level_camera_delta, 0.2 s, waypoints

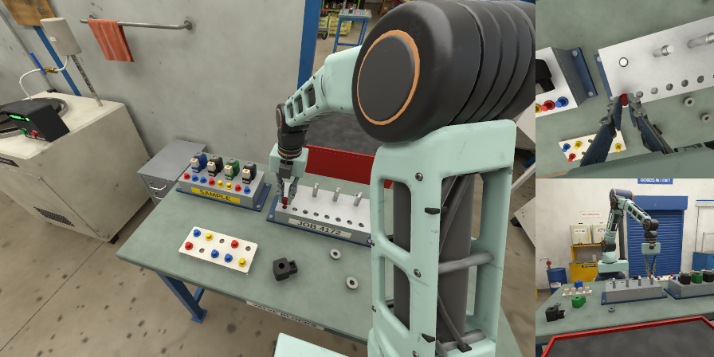R 58 524 461, 0 100 0, 96 0 -29, 14. Base. Head 17 44. Camera 640, 0 69 72, 100 0 0

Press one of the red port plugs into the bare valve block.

R498507496500500500492 B500500500
